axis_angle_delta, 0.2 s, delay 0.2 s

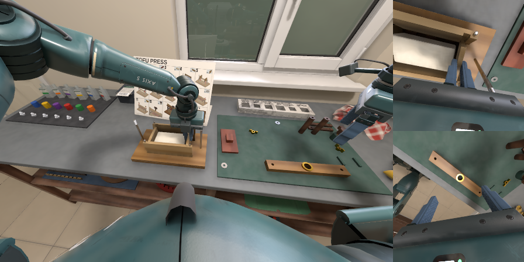R 329 -431 225, 0 0 -100, 65 -76 0, 97. L 454 -3 90, 4 0 -100, -19 -98 -1, 9. Base. Camera 109 -6 481, 69 -6 -72, -8 -100 0

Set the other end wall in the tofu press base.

left position: 0.0 0.0 -0.1; gripper: 1.9
